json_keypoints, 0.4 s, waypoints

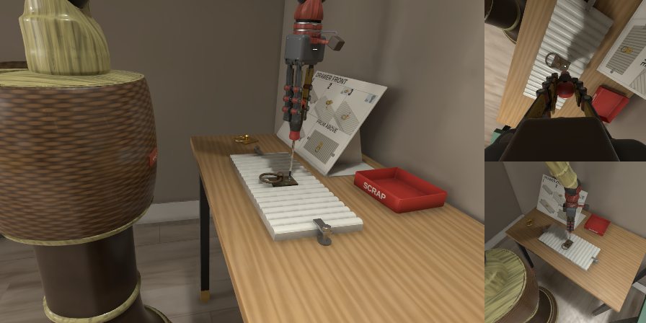R 549 70 190, -1 0 -100, 70 71 -1, 31. Base. Camera 430 -694 358, -2 93 -37, 100 3 4
{"arm": {"points": [549.7, 70.4, 309.7, 530.9, 52.0, 189.8, 566.5, 88.3, 189.5]}, "base": [0.0, 0.0, 0.000]}

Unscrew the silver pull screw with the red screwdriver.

{"arm": {"points": [549.5, 68.6, 309.9, 538.3, 69.5, 190.0, 558.2, 66.8, 189.8]}, "base": [0.0, -0.4, 0.000]}
